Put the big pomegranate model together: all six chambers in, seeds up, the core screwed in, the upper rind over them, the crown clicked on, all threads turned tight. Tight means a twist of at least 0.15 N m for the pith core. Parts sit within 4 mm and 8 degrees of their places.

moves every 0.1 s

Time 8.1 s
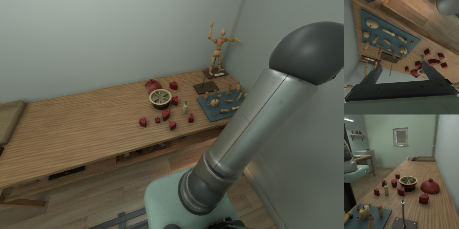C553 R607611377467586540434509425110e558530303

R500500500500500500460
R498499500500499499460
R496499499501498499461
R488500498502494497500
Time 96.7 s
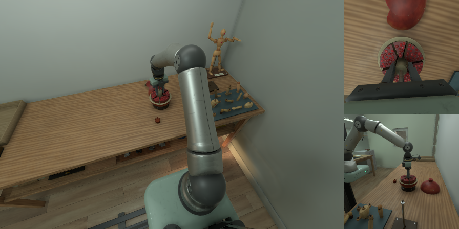C553 R480658417499600500579500561036e515557345

R500500500500447500500e517506506
R500500500500447500500
R500500500500447500500
R499500499500447500500
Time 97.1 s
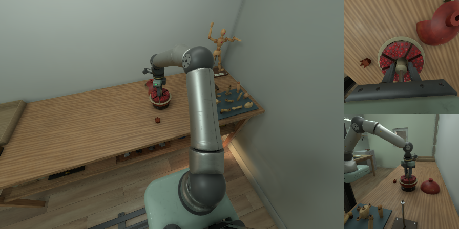C553 R480657417500600500509500600036e522559347

R500500500500447500500
R501500500500447500500
R500500500500447500500
R500500500500447500500
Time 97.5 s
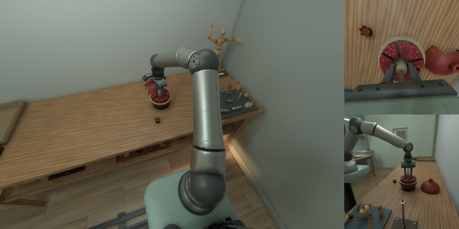C553 R480657417500600499433500574036e528562350

R500500500500447500500e515509506
R500501500500447500500
R500500500500447500500
R500500500500447500500
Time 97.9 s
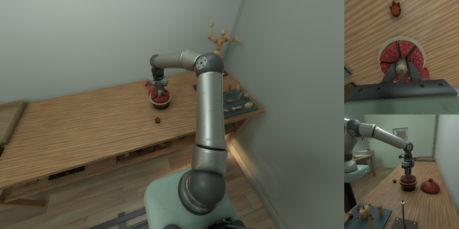C553 R480658417500600500400500502036e534567352

R500500500500447500500
R500501500500451500500
R500500500500470500500
R500500500500490500500
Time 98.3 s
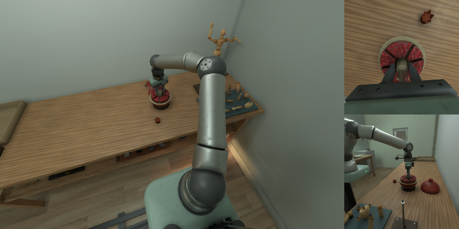C553 R480658417501600500415501447036e537570354

hold
hold
R500500500500500501464
hold
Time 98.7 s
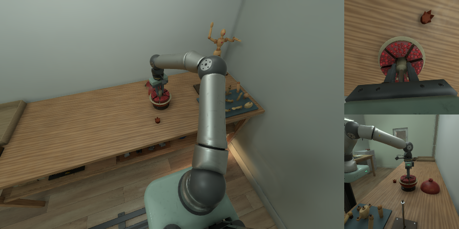C553 R480658417500600500415500447028e538570354

R501500500500500500500
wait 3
R501500500500523500500e498498499
R501500500500546500500
R501500500500554500500
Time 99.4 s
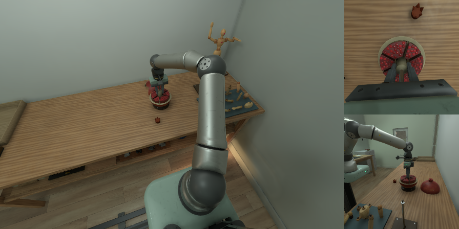C553 R480658417500600500402500478028e536568353

R500500500500554500500
R500500500500554500500
R500500500500554500500
R500500500500553500500
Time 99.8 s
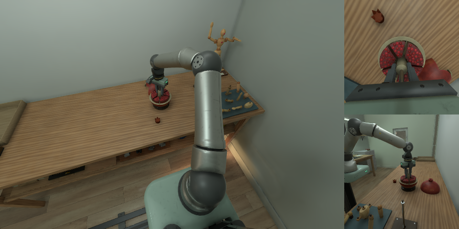C553 R480658417500600500418500558028e530564351

R500500500500553500500e490494496
R500500500500554500500
R500500500500554500500
R500500500500553500500
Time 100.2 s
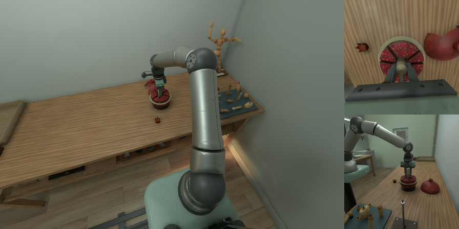C553 R480658417500600500488500599028e525560348

R500500501500553500500
R500500501500553500500
R500500501500553500500
R500500501500554500500
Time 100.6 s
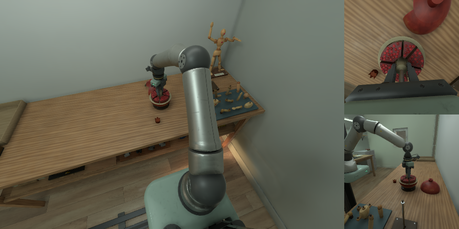C553 R480658417500600500564500577028e518558346

R500500501500554500500
R500500501500553500500
R500500501500553500500
R500500501500554500500e488498496
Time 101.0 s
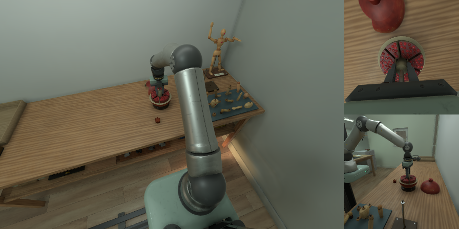C553 R480658417500600500600500504028e511556343

R500500501500554500500
R500500501500553500500
R501500501500553500500
R501500501500553500500
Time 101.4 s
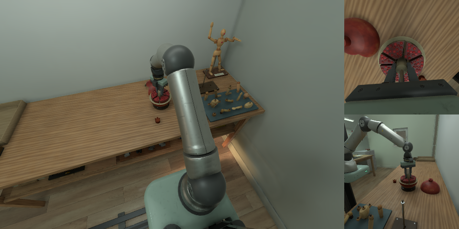C553 R480658417500600500571500429028e505556341

R501500501500554500500
R501500501500554500500
R501500501500553500500
R501500501500551500500
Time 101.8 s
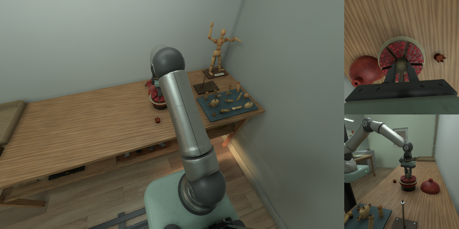C553 R480658417500600500496500400028e498556339

R501500501500547500500
R501500501500528500500
R501500500500509500500
hold
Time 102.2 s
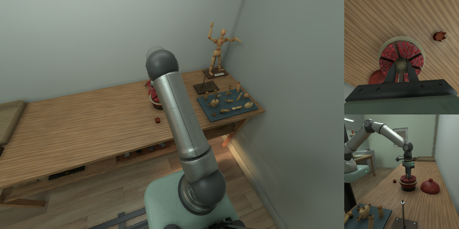C553 R480658417500600500453500412028e494557338

hold
R501500500500499500510
R501500500500499500508
hold
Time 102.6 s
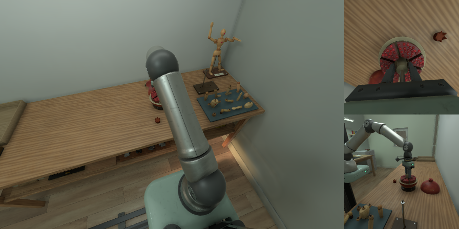C553 R480658417500600500453500412036e494557338

hold
hold
hold
R500500500500477500500
R500500500500455500500
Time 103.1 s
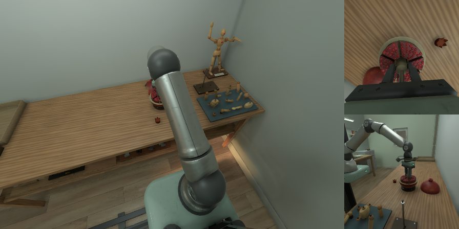C553 R480658417500600500476500403036e495557338

R500500500500448500500e518497506
R500500500500447500500
R500500500500447500500
R499500500500447500500
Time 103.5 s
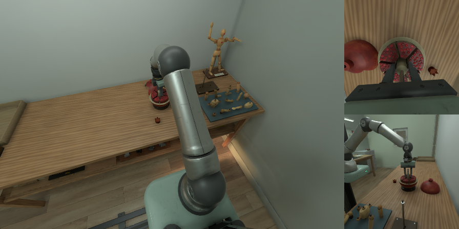C553 R480658417500600500554500416036e503556341

R500500500500447500500
R501500500500447500500
R500500500500447500500
R499500500500447500500
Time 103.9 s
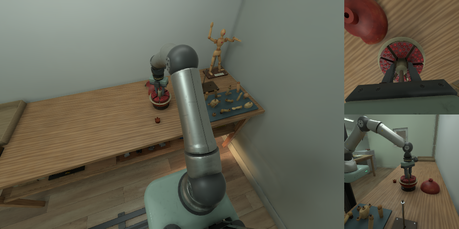C553 R480658417500600500598500483036e509556343

R500500500500447500500
R500500500500447500500
R500500500500447500500
R500500500500447500500e518506507
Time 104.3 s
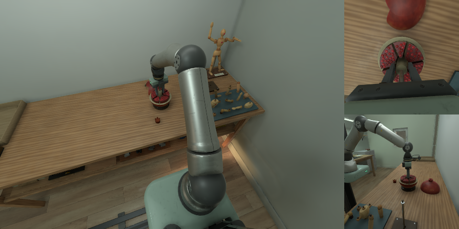C553 R480658417500600500580500560036e515557345

R500500500500447500500
R500500500500447500500
R500500500500447500500
R500501500500447500500
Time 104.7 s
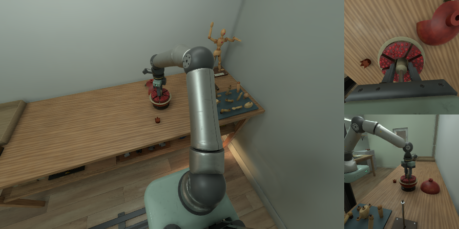C553 R480658417499600500510500599036e523559347

R500500500500447500500
R500500500500447500500
R500500500500447500500
R500500500500447500500
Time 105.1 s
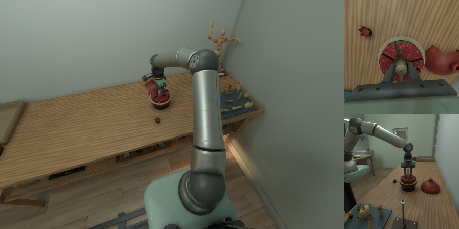C553 R480658417500600500434500575036e528562350

R500500500500447500500
R500501500500447500500
R500500500500447500500e515510505
R500500500500446500500
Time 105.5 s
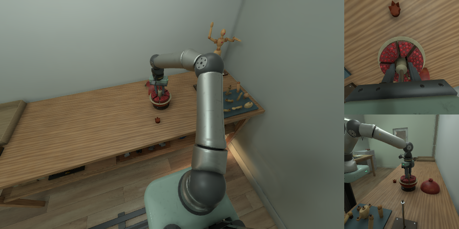C553 R480658417500600500400500503036e534567352

R501500500500446500500
R500500500500451500500
R500500500500470500500
hold
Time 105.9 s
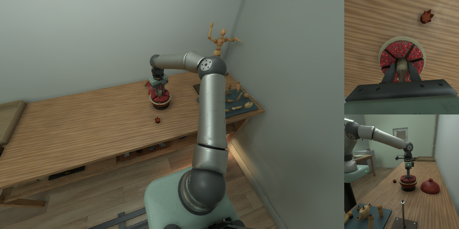C553 R480658417501600500415500447036e538570354

hold
R500500500500500500500
hold
R500500500500500500464
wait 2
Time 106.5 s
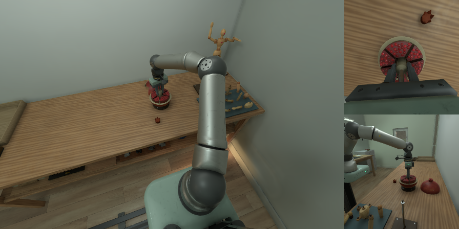C553 R480658417501600500415500447028e538570354

hold
hold
hold
R501500500500523500500
R501500500500546500500
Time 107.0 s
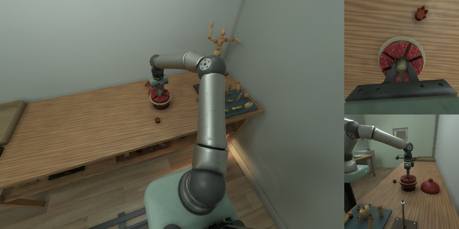C553 R480658417500600500405500469028e537569353

R500500500500553500500e491492496
R500500500500554500500
R500500500500554500500
R500500500500554500500
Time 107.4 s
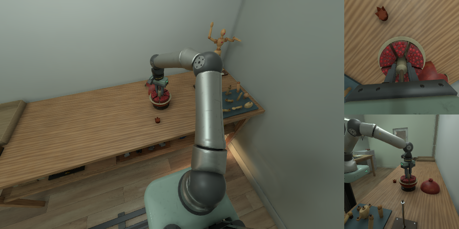C553 R480658417500600499413500549028e532565351

R500500500500553500500
R500500500500553500500
R500500500500554500500
R500500500500554500500e489494496
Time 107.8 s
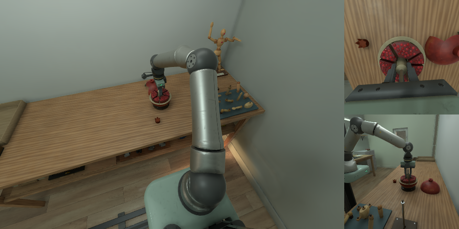C553 R480658417500600500477500597028e526561349

R500500500500553500500
R500500501500553500500
R500500501500554500500
R500500501500554500500
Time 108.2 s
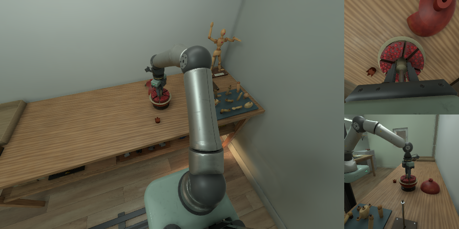C553 R480658417499600500557500582028e520558347

R500500501500553500500
R500500501500553500500
R500500501500554500500
R500500501500554500500
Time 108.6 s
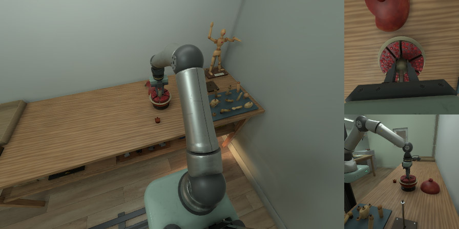C553 R480658417500600500599500514028e513556344

R500500501500553500500
R500500501500553500500e488499497
R500500501500554500500
R501500501500554500500
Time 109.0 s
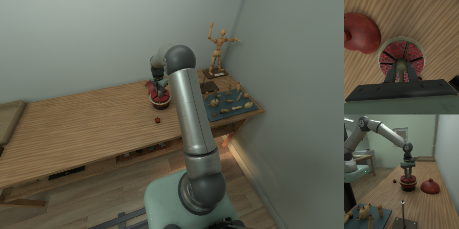C553 R480658417500600500577500436028e507556342

R501500501500553500500
R501500501500553500500
R501500501500553500500
R501500501500553500500
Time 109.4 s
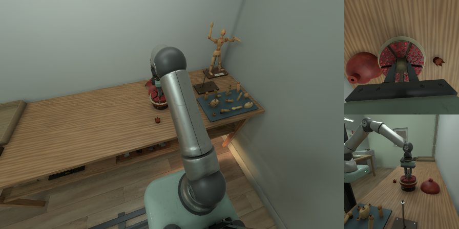C553 R480658417500600500506500400028e500556340

R501500501500552500500
R501500501500546500500
R501500501500528500500
hold
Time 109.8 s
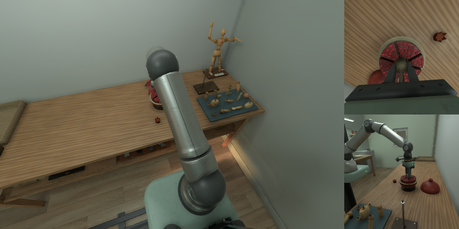C553 R480658417500600500453500412028e494557338

R501500500500501500500
hold
R501500500500499500510
R501500500500499500508
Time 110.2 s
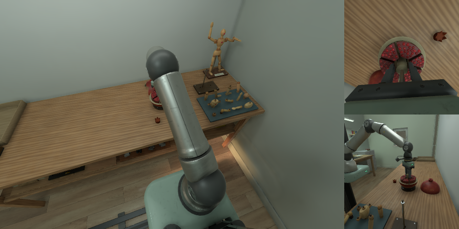C553 R480658417500600500453500412038e494557338

hold
hold
hold
hold
R500500500500478500500
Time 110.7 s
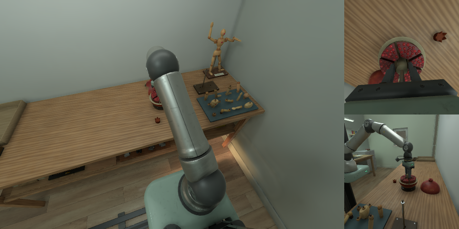C553 R480658417500600500458500409036e494557338

R500500500500457500500
R500500500500450500500
R500500500500449500500
R500500500500449500500e518499506
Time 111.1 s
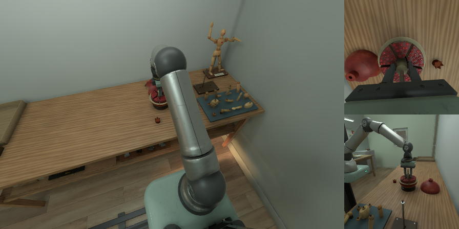C553 R480658417500600500533500406036e500556340

R500500500500449500500
R500500501500450500500
R500500500500450500500
R500500500500449500500
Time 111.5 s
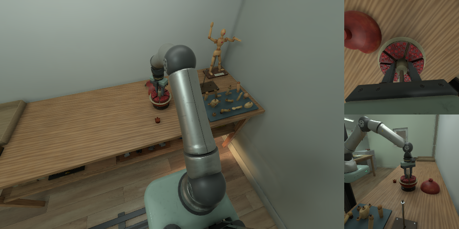C553 R480658417500600500590500456036e507556342

R500500500500449500500
R500500500500450500500
R500500500500450500500
R500500500500449500500
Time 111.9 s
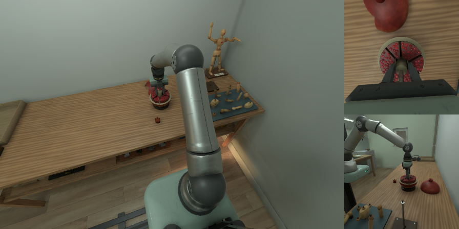C553 R480658417500600501595500532036e513556344

R500500500500449500500
R500500500500449500500
R500500500500450500500
R500500500500450500500e516506506
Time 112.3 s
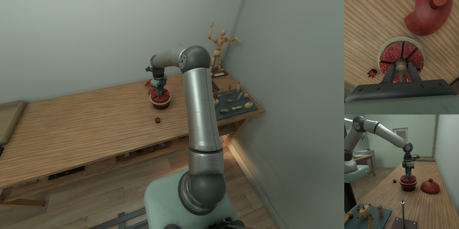C553 R480658417499600500544500590036e519558346

R500500500500449500500
R500501500500449500500
R500500500500449500500
R500500499500449500500
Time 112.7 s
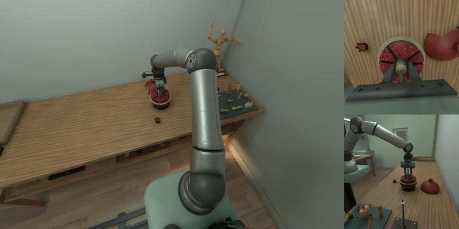C553 R480658417500600500467500594036e526561349

R500500500500450500500
R500500500500450500500
R500500500500453500500
R500501500500471500500
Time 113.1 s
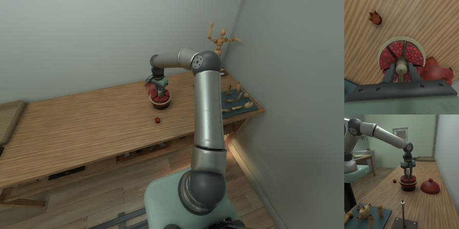C553 R480658417500600499413500550036e531564351

R500500500500490500500
hold
hold
R500500500500501500464
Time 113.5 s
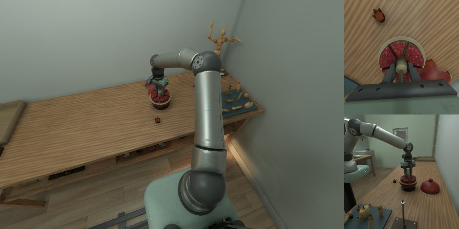C553 R480658417500600499412500547036e531565351

hold
hold
hold
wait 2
R500500500500523500500e498498499
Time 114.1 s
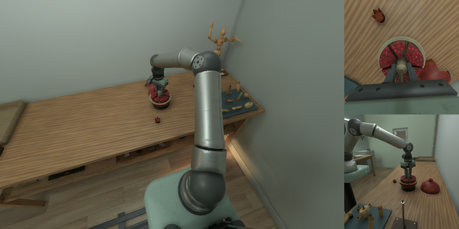C553 R480658417500600499414500552028e531565351

R500500500500546500500
R500500500500553500500
R500500500500553500500
R500500500500553499500
